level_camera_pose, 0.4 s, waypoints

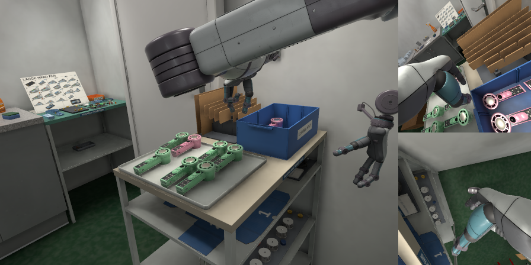R 505 448 809, -81 57 -11, 58 81 -9, 119, tips 21 -14 152, 30 130 154, 6 130 155. L 136 245 960, -1 100 -5, 80 -3 -60, 17, tips 22 -31 153, 23 -84 154, 9 -54 93. Base. Camera 1237, -2 33 94, 100 7 0
R626612452419557489558581491119t500500500i500500500m500500500 L534561490499600495580497440017t500500500i500500500m500500500 B500500500

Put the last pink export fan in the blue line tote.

L494565489501600497580497440017m500501499
